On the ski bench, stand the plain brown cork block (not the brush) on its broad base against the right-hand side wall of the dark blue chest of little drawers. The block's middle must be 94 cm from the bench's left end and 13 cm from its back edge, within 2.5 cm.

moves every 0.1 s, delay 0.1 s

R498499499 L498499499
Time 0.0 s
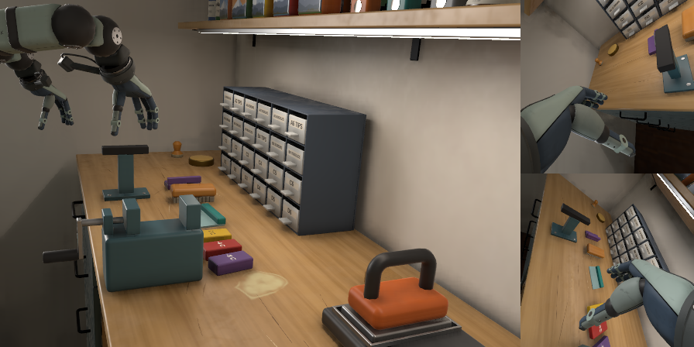C515 R441547495500600501540499592081t513490603i518589604m503590605r489590602e372508457 L372561575501600500460501408081t513510603i518411604m503411605r489410602e304525517

Rt506503501i500503499m500501500
Rt531522501i501508497m500508499r500503499
Rt549548489i503521488m500521494r499511496
R499499500t542569472i504526481m500528489r497523487
Rt509575461i504523481m500525486r496526483
Rt489553469m500518487
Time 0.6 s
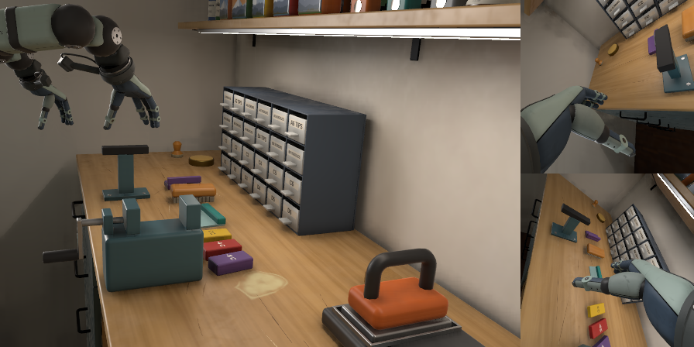C515 R441547495500600501540499592056t566545588i521611591m503614598r488607594e372508457 L372561575501600500460501408081t513510603i518411604m503411605r489410602e304525517

Rt482528484i501506493m501510491
Rm501506495r499504496
Rt493504498
R498497499i500503497m500501499 L499498500
R498491499e501492501 L499492500e501493501
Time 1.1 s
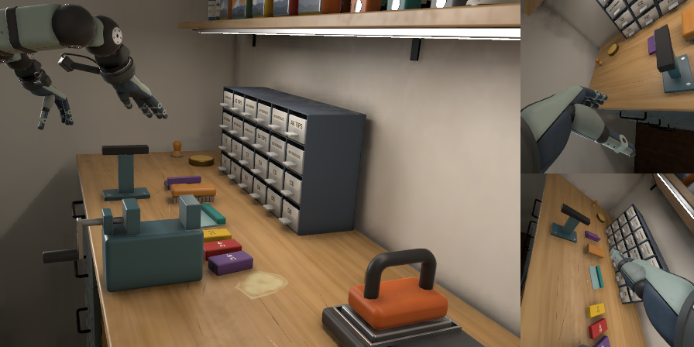C515 R441547495500600501540499592025t548586564i522618585m504629586r485622582e372508457 L372561575501600500460501408081t513510603i518411604m503411605r489410602e305525517

R499483499t499501499m500500499e501483502 L498484499e500484501
R499476499i500501499e501478501 L498476499e501479500
R498472500i500501499e502478498 L498472499e504480498
R498473500e502478498 L498473499e504480498
R499476499i500501499e502479499 L499476499e503480499
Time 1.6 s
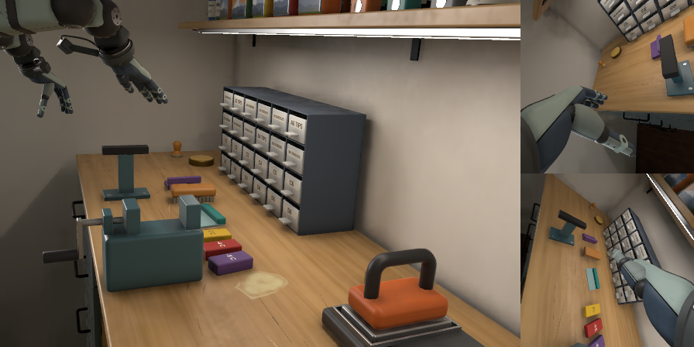C515 R441536495500600501540499592025t547587563i522620582m504629585r485622582e373497457 L372550575501600500460501408081t513510603i518411604m503411605r489410602e305515517

R499479499m500500501e501479501 L499479500e501480501
R498478500e501479501 L498478500e501480501
R498478500e501479501 L497478499e501480501
R498478499e501479501 L498479499e501480500
R498482499m500500499e500479503 L499483499e499479502
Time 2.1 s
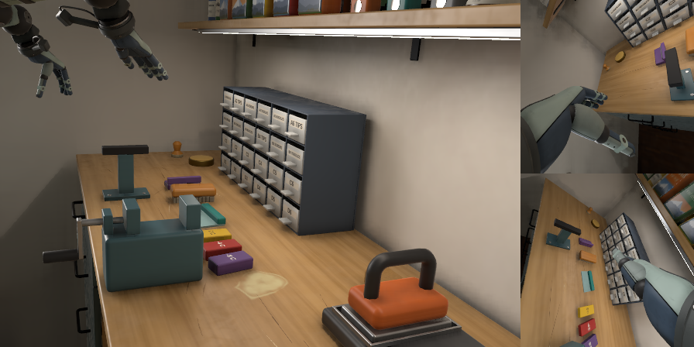C515 R441526496500600501540499592026t547587562i522621581m504629586r485622582e373488456 L372540575501600500460501408081t513510603i518411604m503411605r489410602e305505517

R498489499e499484505 L499490499e498484504
Rm500500499
hold
R499499500
L498498499
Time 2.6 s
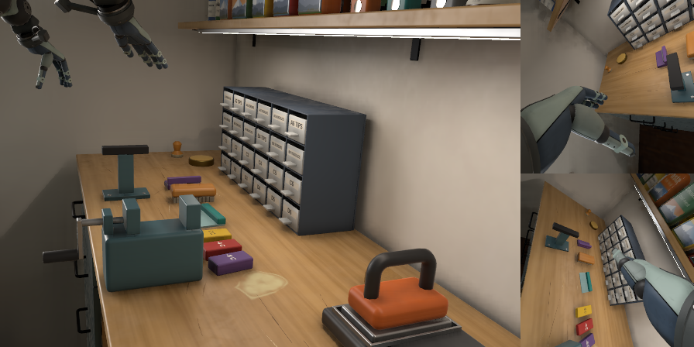C515 R441521495500600501540500592025t547587562i522621581m504629585r485622582e372482458 L372535575501600500460500408081t513510603i518411604m503411605r489410602e304499518

hold
R504503496500502499500
R514510492501505498500
R525518488502508498500
R533523485502511498500
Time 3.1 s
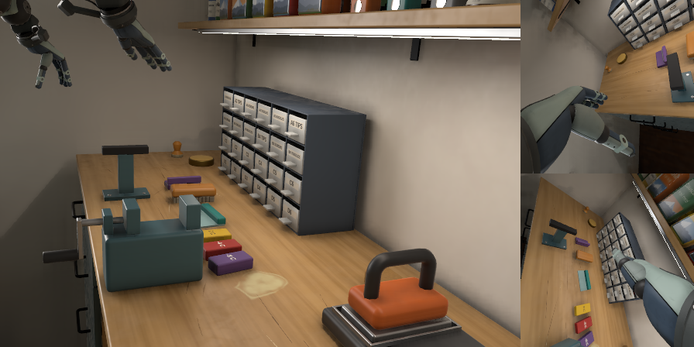C515 R446524493501600502545498589025t547587562i522621581m504629585r485622582e374482459 L371535575501600500460501408081t513510603i518411604m503411605r489410602e304499517

R537526483502512497500
R539528482502513496500e524509515
R539528481502513496500e528512517
R538528482502512497500e529513512
R538527482502512497500e529512506
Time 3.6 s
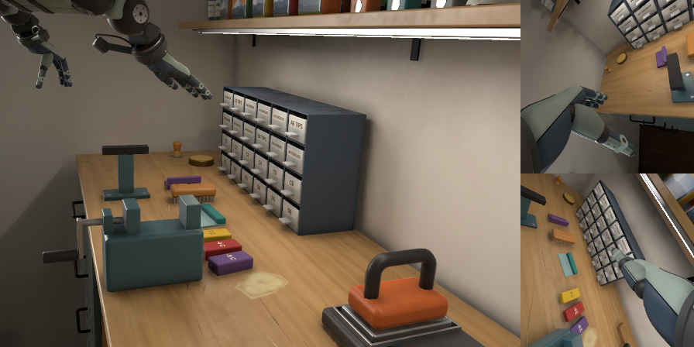C515 R467539485507600504563492577025t547587562i522621581m504629585r485622582e387487466 L372535575501600500460501408081t513510603i518411604m503411605r489410602e304499517

R538528481502512497500
R538528482502512496500
R538528483502512496500
R538528483502512497500
R538529482502511497500
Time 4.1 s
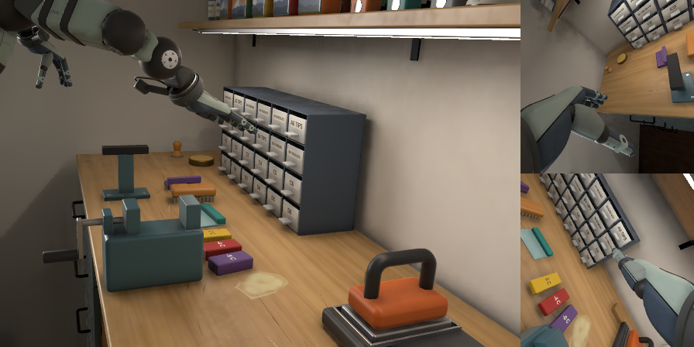C515 R486553477512599506577487563025t547587562i522621581m504629585r485622582e399493466 L372535575501600500460501408081t513510603i518411604m503411605r489410602e304499517

R538529482501511497500
R537530482501512497500
R537529483502511496500
R537529483502511496500
R536530483502511497500
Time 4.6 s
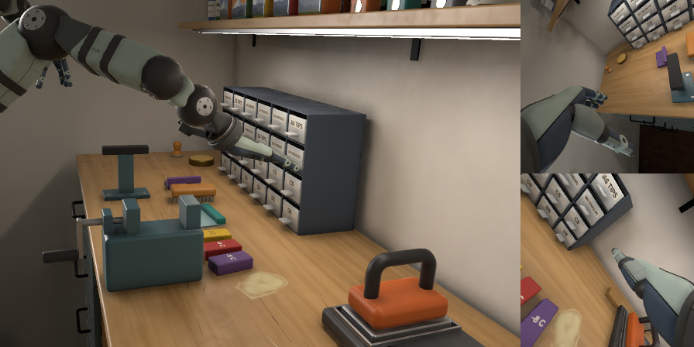C515 R510571467519598506588481543025t547587562i522621581m504629585r485622582e418507462 L372535575501600500460501408081t513510603i518411604m503411605r489410602e304498518

R536531484502511497500
R536532484502511496500
R535533484502511497500
R534533485502510497500
R532533486501510497500
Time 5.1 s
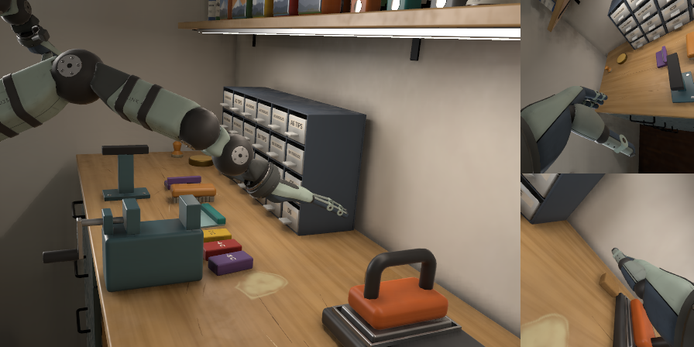C515 R528587460523597505594476525025t547587562i522621581m504629585r485622582e429522457 L372535575501600500460501408081t513510603i518411604m503411605r489410602e304498518

R527530488501508497500
R519525491501506498500
R511516494
hold
R498499499
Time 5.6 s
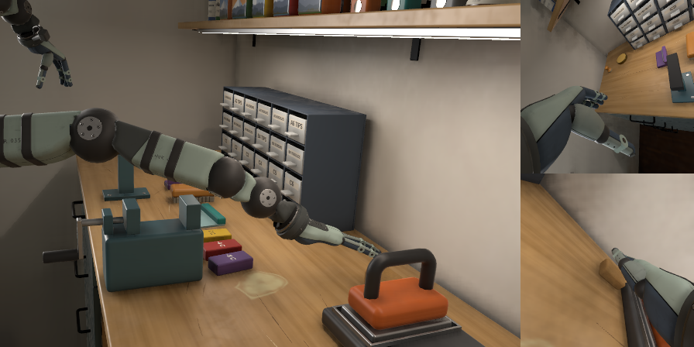C515 R543602454527596503595473513025t547587562i522621581m504629585r485622582e437545450 L372535575500600500460501408081t513510603i518411604m503411605r489410602e304498518

hold
hold
hold
hold
R496498500
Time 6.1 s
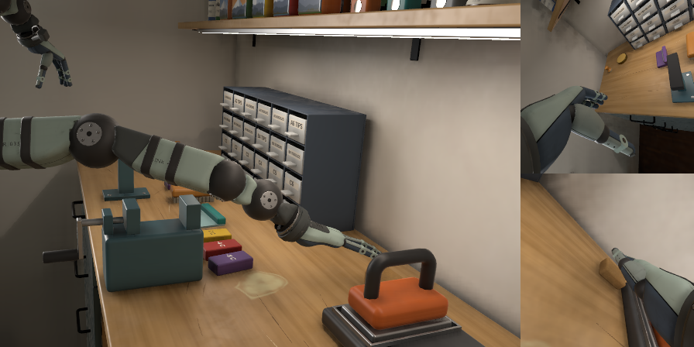C515 R542602454527596503595473513025t547587562i522621581m504629585r485622582e437545450 L372535575501600500460501408081t513510603i518411604m503411605r489410602e304498518

R495497500
hold
hold
hold
R499506496501501500500
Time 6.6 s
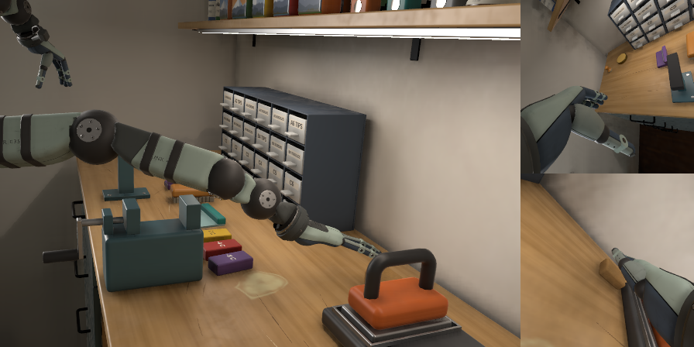C515 R542602454527596503595472513025t547587562i522621581m504629585r485622582e437543450 L372535575501600500460501408081t513510603i518411604m503411605r489410602e304498518

R500513494501502501500
R500515494500502501500
R499514496500501501500
R497511498
R497507499
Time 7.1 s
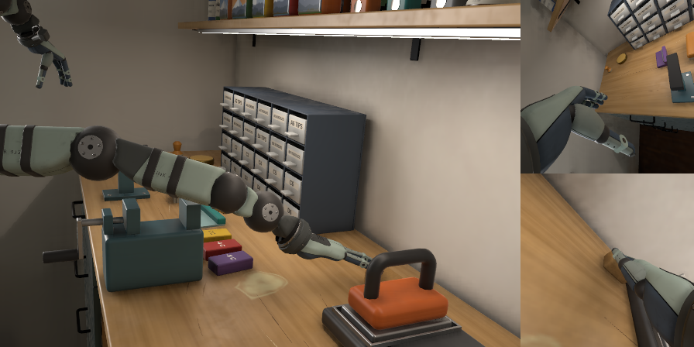C515 R543608452526597503596474511025t547587562i522621581m504629585r485622582e438551448 L372535575500600500460501408081t513510603i518411604m503411605r489410602e304498518

R496502502r500501499
R494500504500500501500i500498502m500500501r500501499
R493499509500499502500i500499500r501500500
R492498511500498503500i500499501m500499502r501499501
R491497513499498504500i501499500
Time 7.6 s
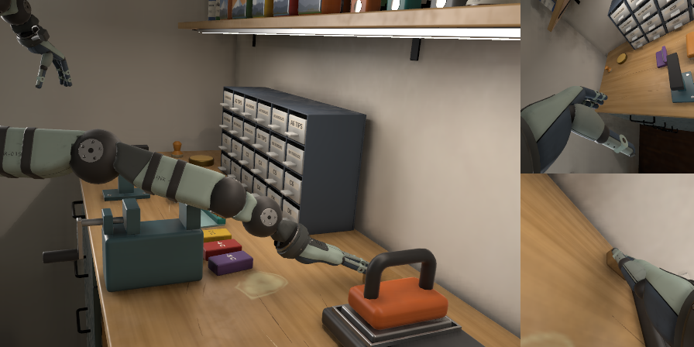C515 R542610454525597503596475511026t547587562i522621581m504631583r485623581e438551449 L372535575501600500460501408081t513510603i518411604m503411605r489410602e304498518

R490496514499498504500i501499501
R490496514500498503500
R491496513500498503500m499498502
R494497507
hold
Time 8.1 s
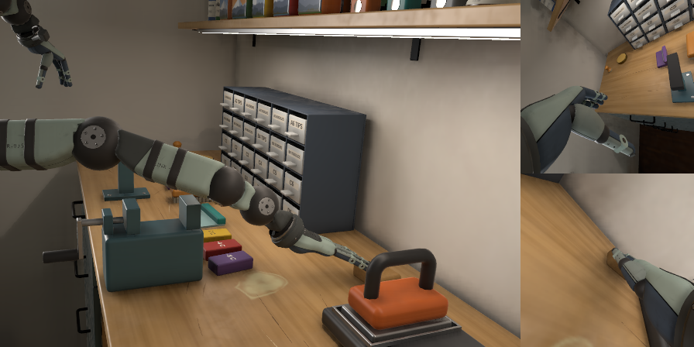C515 R538609461520598503597480515026t547587562i523620581m503630584r486622582e437546453 L372535575500600500460501408081t513510603i518411604m503411605r489410602e304498518

Rm501497503
hold
Rm501496504
hold
hold
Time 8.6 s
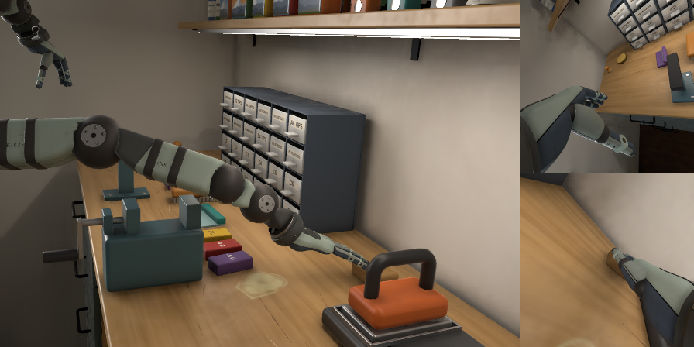C515 R538609462519598503597481515025t547587562i523620581m503629585r486622582e437546454 L372535575501600500460501408081t513510603i518411604m503411605r489410602e304498518

Rm501496504
hold
Rm501496505
R496500501
R495500506
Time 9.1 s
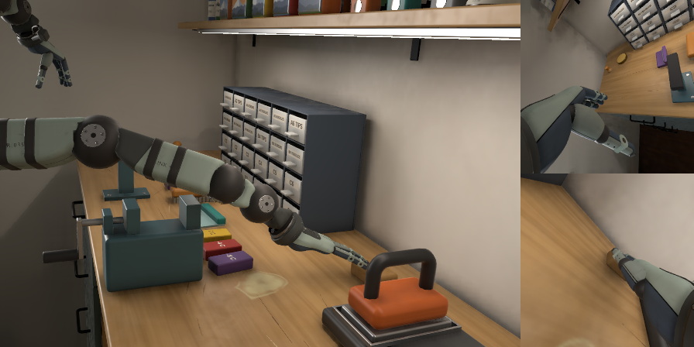C515 R538609462519598503597480515025t547587562i523620581m504629585r486622582e437546454 L372535575501600500460501408081t513510603i518411604m503411605r489410602e304498518

R493499512500499501500
R490499518500499502500
R488498523499499503500
R486498527499498503500m500497503
R485498530
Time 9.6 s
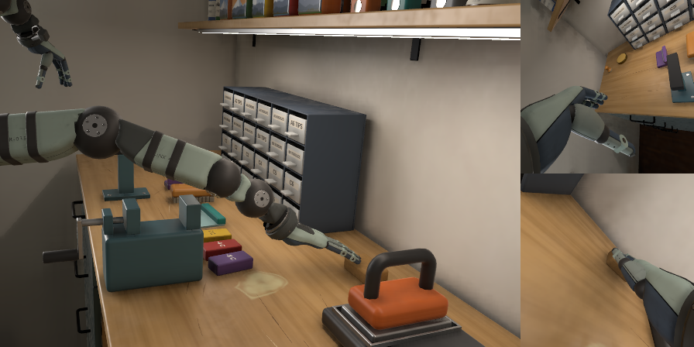C515 R534608470517598503597483516025t547587562i523620581m504628586r486622582e435541461 L372535575501600500460501408081t513510603i518411604m503411605r489410602e304498518

R485499531500497501500
R484500531500496501500
R484500531500496501500m501498502
R485500531500495501500m501498502
R486500528500494501500
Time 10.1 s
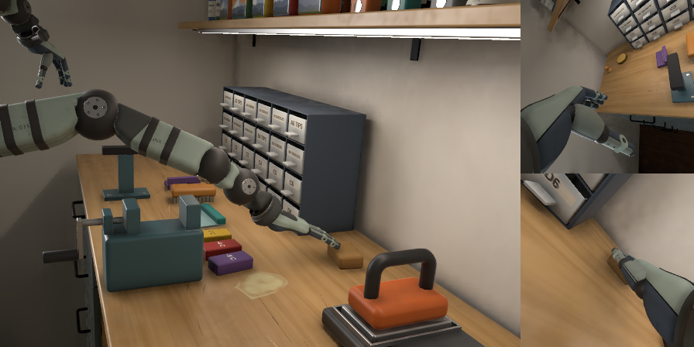C515 R527608487516599504596483522025t547587562i523620581m503629585r486622582e430536471 L372535575501600500460501408081t513510603i518411604m503411605r489410602e304498518

R488500524500494501500
R490500520500495501500m502497504
R492500514500496501500m502497504
R494500508
hold
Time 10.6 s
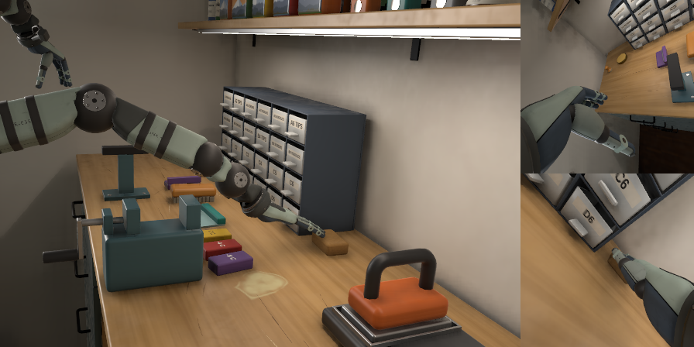C515 R522608497516599505594484530026t547587562i523620581m503630585r486622582e428535475 L372535575501600500460501408081t513510603i518411604m503411605r489410602e304498517

hold
hold
R498499500500495501500
R498499500500490501500
R499499500499487501500m502496504
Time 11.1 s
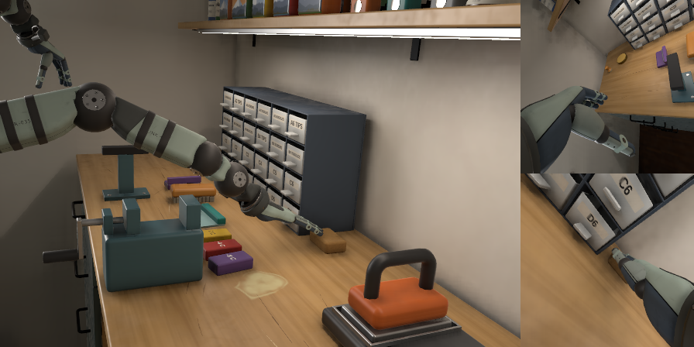C515 R522608498515599506593484533025t547587562i523620581m503630585r486622582e428535475 L372535575501600500460501408081t513510603i518411604m503411605r489410602e304498517

R499499500499486502500
R499499500499487502500m502496504
R499499500500489501500m502496505
R498500502
R497500503m503496505
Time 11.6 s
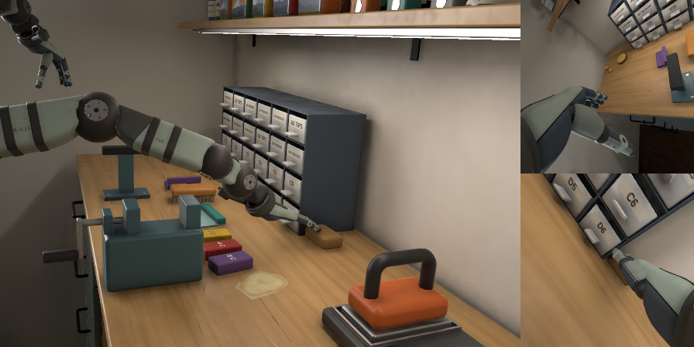C515 R522608499513599508584485552025t547587562i523620581m503629585r486622582e432539469 L372535575501600500460501408081t513510603i518411604m503411605r489410602e304498518

R496500503499499501500m503497504
R497500501m504497503
hold
Rm504497503
R498500499
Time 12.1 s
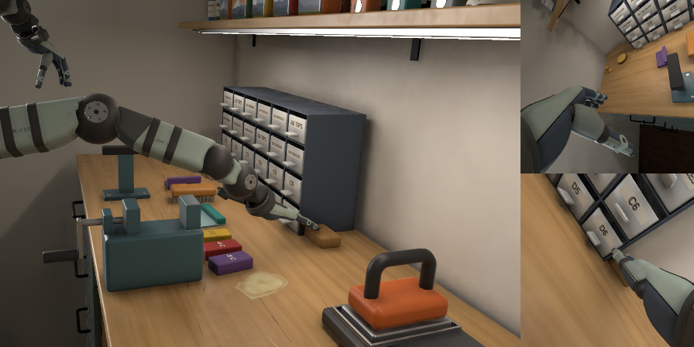C515 R522607500513599508583485553024t547587562i523620581m503628587r486622582e432539469 L372535575501600500460501408081t513510603i518411604m503411605r489410602e304498518

R497495499m504498502
R495488498
R491478496m504499500
R485468492m501501497
R477463487m498504495e484463506
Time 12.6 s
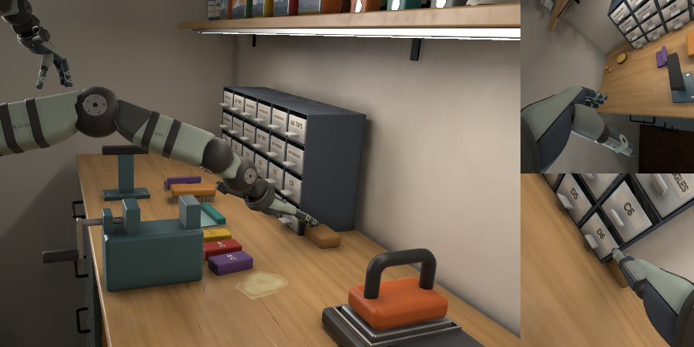C515 R520603500512599508583486554022t547587562i523620581m507623592r486622582e431534469 L372535576500600500460500408081t513510603i518411604m503411605r489410602e304498518

R471464482m497504495
R470470482
R475478485m499504496
R485488491
hold
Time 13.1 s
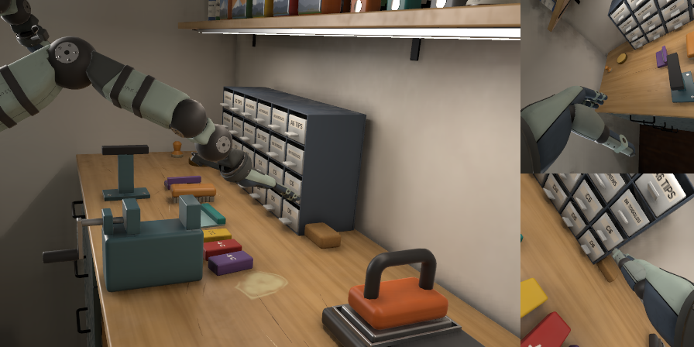C515 R507587491512599508583486554024t547587562i523620581m504626589r486622582e419513471 L372535575501600500460501408081t513510603i518411604m503411605r489410602e304499517

Rm500503496
R499500499
hold
Rm500501498
hold
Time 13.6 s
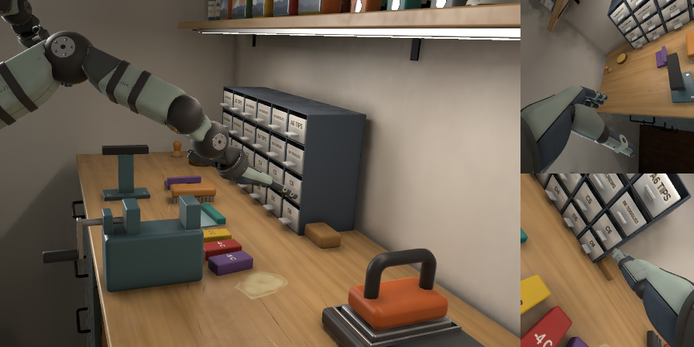C515 R506587491511599508583486554024t547587562i523620581m504628587r486622582e419513471 L372535575500600500460501408081t513510603i518411604m503411605r489410602e304498517

Rm500502497
hold
hold
hold
hold
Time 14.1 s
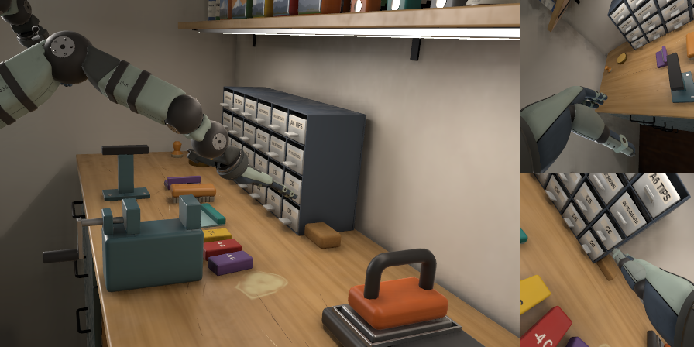C515 R506587491511599508583486554024t547587562i523620581m504627588r486622582e419513471 L372535575501600500460501408081t513510603i518411604m503411605r489410602e304498517

hold
hold
hold
hold
hold
